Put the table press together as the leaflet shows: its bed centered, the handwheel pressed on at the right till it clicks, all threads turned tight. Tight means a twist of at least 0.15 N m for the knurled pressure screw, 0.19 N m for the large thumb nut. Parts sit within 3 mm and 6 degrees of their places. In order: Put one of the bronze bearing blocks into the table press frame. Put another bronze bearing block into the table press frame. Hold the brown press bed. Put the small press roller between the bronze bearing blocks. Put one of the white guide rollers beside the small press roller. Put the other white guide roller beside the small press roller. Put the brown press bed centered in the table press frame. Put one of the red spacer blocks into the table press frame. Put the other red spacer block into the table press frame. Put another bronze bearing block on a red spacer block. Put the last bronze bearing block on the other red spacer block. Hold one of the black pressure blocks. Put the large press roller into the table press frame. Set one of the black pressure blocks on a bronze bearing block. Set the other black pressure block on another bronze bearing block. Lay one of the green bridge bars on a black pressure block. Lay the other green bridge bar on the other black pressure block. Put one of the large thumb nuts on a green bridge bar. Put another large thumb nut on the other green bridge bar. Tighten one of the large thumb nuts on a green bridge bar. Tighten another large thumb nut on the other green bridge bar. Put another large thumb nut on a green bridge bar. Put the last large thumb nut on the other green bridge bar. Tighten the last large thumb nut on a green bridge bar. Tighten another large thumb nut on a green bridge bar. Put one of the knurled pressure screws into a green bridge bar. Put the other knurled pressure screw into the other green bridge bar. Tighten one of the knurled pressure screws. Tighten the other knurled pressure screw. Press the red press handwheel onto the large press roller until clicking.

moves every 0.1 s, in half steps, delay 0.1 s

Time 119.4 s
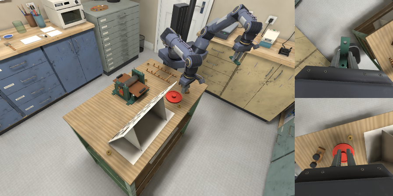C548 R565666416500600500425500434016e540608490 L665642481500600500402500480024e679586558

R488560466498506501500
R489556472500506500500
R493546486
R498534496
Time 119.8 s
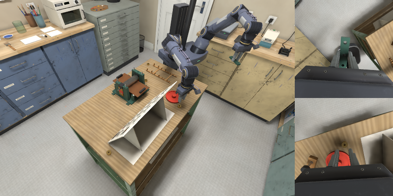C548 R563679410500600501423500436043e542617485 L665642481500600500402500480024e679586558

R499516503
hold
hold
hold
R502512504
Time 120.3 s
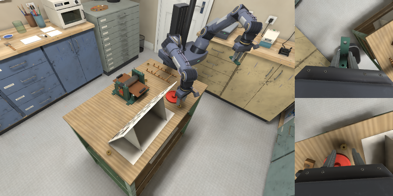C548 R563681409500600500423500436048e542617485 L665642481500600500402500480024e679586558

R502528504
R502536504
R503534501
R501530502
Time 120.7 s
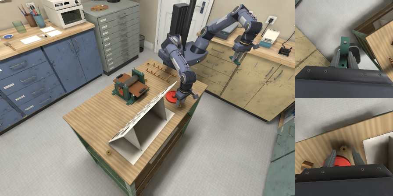C548 R563687409500600500423500436048e541620484 L665642481500600500402500480024e679586558

R501524502498500501468
R500514504
R500504504
hold
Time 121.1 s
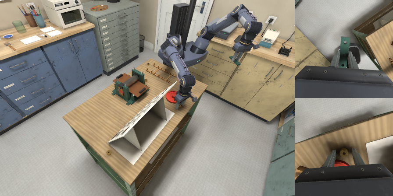C548 R563692409500600500423500436046e541621484 L665642481500600500402500480024e679586558

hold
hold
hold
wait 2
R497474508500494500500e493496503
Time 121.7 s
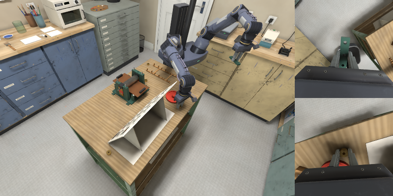C548 R563692409500600500423500436024e541621484 L665642481500600500402500480024e679586558

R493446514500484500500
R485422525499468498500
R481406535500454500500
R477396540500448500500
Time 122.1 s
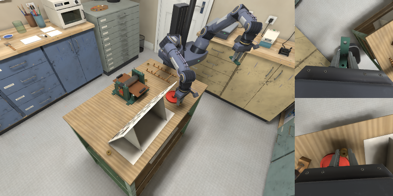C548 R561680413500600499435500424025e536613489 L665642481500600500402500480024e679585558

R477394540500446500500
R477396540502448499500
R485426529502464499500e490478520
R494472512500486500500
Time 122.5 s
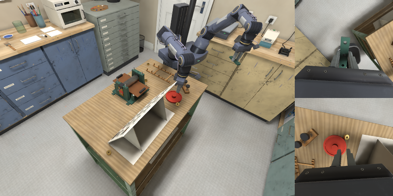C548 R556658421501600499468500405016e532603497 L665642481500600500402500480024e679586558

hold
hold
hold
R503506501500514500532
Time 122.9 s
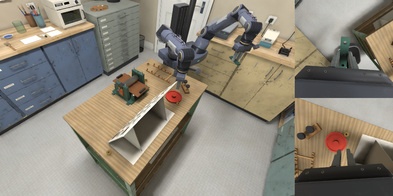C548 R555657421500600500471500404016e532603497 L665642481500600500402500480024e679586558

R507516497500528500500
R510526493500542500500
R514532491500552500500
R514536491500558500500
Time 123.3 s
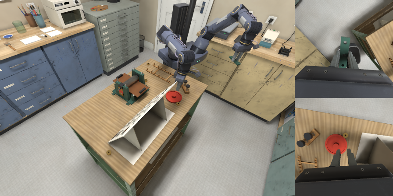C548 R557662420500600500449500414034e534605495 L665642481500600500402500480024e679586558

R515538490500560500500
R515538490500560500500
R515540490500560500500
R512538492501556502500e510524484
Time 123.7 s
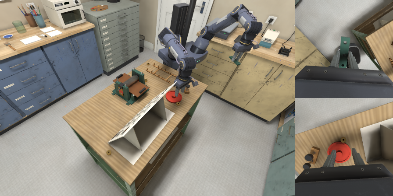C548 R560671417500600500416500445048e537608492 L665642481500600500402500480024e679586558

R510536493500548500500
R507538497500530500500
R504534500
R502520504
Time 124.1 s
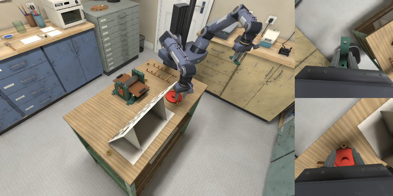C548 R562679415500600501404500471048e538612489 L665642481500600500402500480024e679586558

hold
hold
R501496502
hold
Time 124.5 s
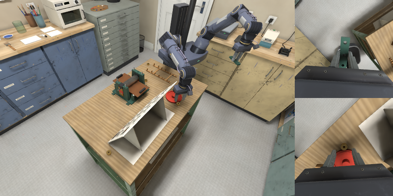C548 R562681415500600501404500471048e538612489 L665642481500600500402500480024e679585558

R501500502
R501514502
R499528503498500501500
R499534503
R499534503
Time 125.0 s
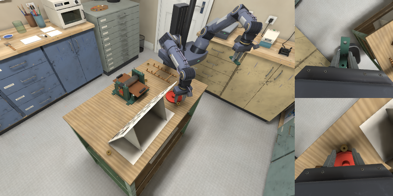C548 R562685415500600500404500471048e537614488 L665642481500600500402500480024e679586558

R501530502
R501522502500500500468
R501514502
hold
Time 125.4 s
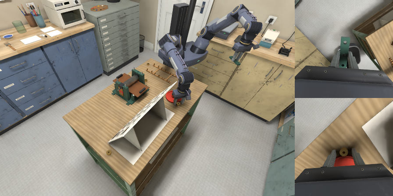C548 R562692415500600500404500471048e537616487 L665642481500600500402500480024e679586558

hold
R502498504
hold
hold
